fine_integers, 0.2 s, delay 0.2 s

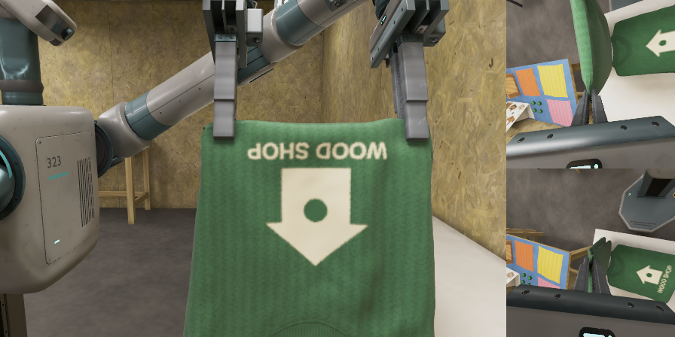R 422 -198 1180, 0 -38 -93, -1 93 -38, 8. L 646 -199 1180, 0 -38 -93, -1 93 -38, 7. Base. Camera 464 -635 1206, -2 99 -16, 100 2 0
42212,-19787,117976,100,-30798,6027,831,64572,-19882,117959,-130,30832,-6014,742,0,0,0

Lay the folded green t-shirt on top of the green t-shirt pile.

42565,-17347,115547,96,-30795,6056,681,64937,-17437,115571,-66,30837,-6008,662,2,-3,-4
